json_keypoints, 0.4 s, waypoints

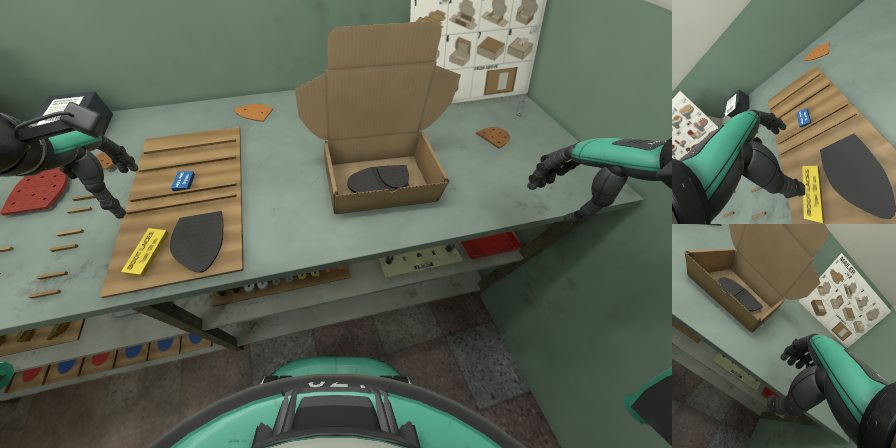R 388 -359 150, 0 0 -100, 95 30 0, 60, tips 15 9 124, 21 85 126, 4 84 125, -13 85 122, -27 87 109. L 413 362 151, 1 0 -100, -96 -29 -1, 88, tips 15 5 124, 24 -98 125, 7 -98 125, -10 -40 66, -22 -40 59. Base. Head 0 50. Camera 123 0 477, 55 0 -84, 0 -100 0
{"right": {"points": [388.4, -359.3, 269.9, 350.0, -371.0, 150.0, 426.4, -346.8, 149.9], "thumb": [14.9, 9.2, 124.3], "index": [20.7, 84.7, 125.6], "middle": [3.9, 84.0, 125.4], "ring": [-12.7, 84.7, 121.6], "little": [-27.2, 86.6, 109.2]}, "left": {"points": [411.9, 362.0, 270.7, 361.8, 347.0, 150.0, 465.0, 377.8, 151.4], "thumb": [15.1, 4.7, 124.1], "index": [23.7, -97.9, 125.2], "middle": [6.8, -98.4, 125.0], "ring": [-10.0, -40.0, 65.9], "little": [-21.5, -39.5, 59.1]}, "base": [0.0, 0.0, 0.000], "head": [0.000, 0.878]}

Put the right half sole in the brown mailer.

{"right": {"points": [388.4, -359.0, 270.0, 350.0, -370.8, 150.1, 426.4, -346.6, 150.0], "thumb": [14.9, 9.8, 124.1], "index": [20.3, 84.3, 125.7], "middle": [4.3, 84.9, 125.4], "ring": [-12.7, 85.2, 121.6], "little": [-27.2, 86.7, 109.2]}, "left": {"points": [426.1, 349.2, 258.8, 373.6, 355.3, 138.3, 480.6, 341.7, 139.3], "middle": [6.8, -98.2, 125.0], "ring": [-10.0, -39.9, 65.6], "little": [-21.2, -39.4, 58.5]}, "base": [-0.2, 0.2, 0.000], "head": [-0.001, 0.877]}
